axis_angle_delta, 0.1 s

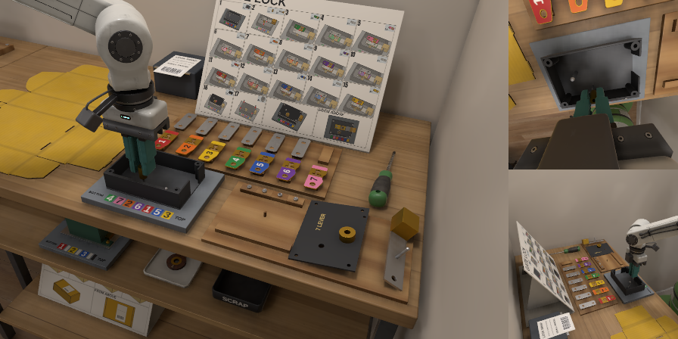R 627 111 925, 0 0 -100, 7 -100 0, 13. Base. Camera 155 -299 1368, 74 31 -60, 41 -91 4

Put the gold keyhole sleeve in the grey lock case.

position: 0.0 0.0 -0.9; gripper: 0.0
base: 0.0 0.0 0.0
